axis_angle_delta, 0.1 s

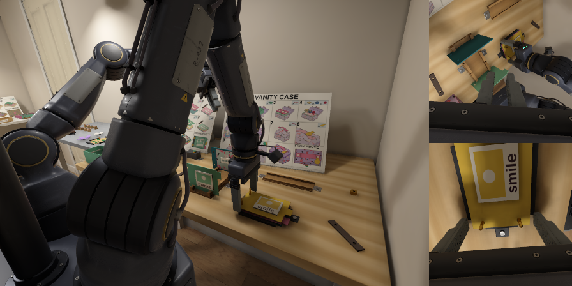R 393 -207 24, 0 0 -100, -100 0 0, 100. L 547 -20 252, -33 -56 -76, -39 -66 65, 18. Base. Camera -58 -430 369, 77 54 -33, 55 -83 -7

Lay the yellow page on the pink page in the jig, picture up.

right position: 0.0 0.0 0.0; rotation: -0.45 0.49 0.75 0.1
left position: -0.2 -0.1 -0.2; rotation: 0.44 -0.67 -0.61 0.8; gripper: 2.2
base: 0.0 0.0 0.0
